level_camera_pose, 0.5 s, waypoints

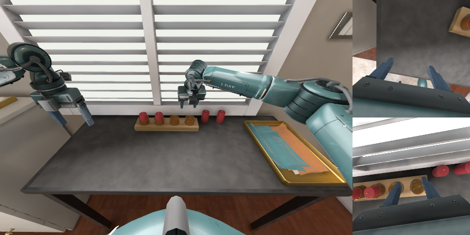R 59 310 493, -4 90 44, 100 0 9, 54. L -357 270 320, 1 100 1, 100 -1 -1, 90. Base. Head 0 38. Camera 435, 0 62 79, 100 0 0
R515578373496590544600500509054 L411568330501600501600499499090 B500500500 E500500

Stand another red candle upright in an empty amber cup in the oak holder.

R536579378501590544600500499054 E499500
